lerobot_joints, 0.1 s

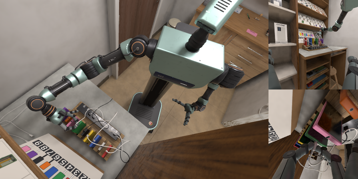R joints 31 48 62 84 -106 145, 518 -447 1051, 11 67 -73, -89 -27 -38, 45, tips 0 -6 144, 12 104 128, -12 8 145. L joints -54 22 95 147 -76 -60, 165 170 947, 56 -80 20, -81 -58 -5, 126, tips 0 96 132, 12 -103 128, -12 -103 128. Torso joints 807. Base. Camera 558 -167 1848, -44 -3 -90, -32 94 12
{"right_j1.pos": 30.7, "right_j2.pos": 47.9, "right_j3.pos": 62.2, "right_j4.pos": 84.5, "right_j5.pos": -105.5, "right_j6.pos": 145.4, "right_grip.pos": 36, "right_thumb_x.pos": 0.0, "right_thumb_y.pos": -6.0, "right_thumb_z.pos": 143.6, "right_index_x.pos": 11.5, "right_index_y.pos": 103.6, "right_index_z.pos": 128.2, "right_middle_x.pos": -11.5, "right_middle_y.pos": 8.2, "right_middle_z.pos": 144.8, "left_j1.pos": -53.9, "left_j2.pos": 22.0, "left_j3.pos": 95.2, "left_j4.pos": 146.8, "left_j5.pos": -76.0, "left_j6.pos": -60.5, "left_grip.pos": 100, "left_thumb_x.pos": 0.0, "left_thumb_y.pos": 96.1, "left_thumb_z.pos": 132.4, "left_index_x.pos": 11.5, "left_index_y.pos": -103.3, "left_index_z.pos": 128.0, "left_middle_x.pos": -11.5, "left_middle_y.pos": -103.3, "left_middle_z.pos": 128.0, "t1.pos": 807.0, "forward.pos": 0.0, "left.pos": 0.0, "turn_left.pos": 0.0}

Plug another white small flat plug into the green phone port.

{"right_j1.pos": 30.5, "right_j2.pos": 47.5, "right_j3.pos": 61.6, "right_j4.pos": 83.9, "right_j5.pos": -105.2, "right_j6.pos": 144.8, "right_grip.pos": 24, "right_thumb_x.pos": 0.0, "right_thumb_y.pos": 4.4, "right_thumb_z.pos": 138.0, "right_index_x.pos": 11.5, "right_index_y.pos": 103.6, "right_index_z.pos": 128.3, "right_middle_x.pos": -11.5, "right_middle_y.pos": -5.7, "right_middle_z.pos": 138.2, "left_j1.pos": -53.9, "left_j2.pos": 22.0, "left_j3.pos": 95.4, "left_j4.pos": 146.7, "left_j5.pos": -75.8, "left_j6.pos": -60.4, "left_grip.pos": 100, "left_thumb_x.pos": 0.0, "left_thumb_y.pos": 96.0, "left_thumb_z.pos": 132.5, "left_index_x.pos": 11.5, "left_index_y.pos": -103.4, "left_index_z.pos": 127.9, "left_middle_x.pos": -11.5, "left_middle_y.pos": -103.4, "left_middle_z.pos": 127.9, "t1.pos": 806.6, "forward.pos": 0.0, "left.pos": 0.0, "turn_left.pos": 0.0}
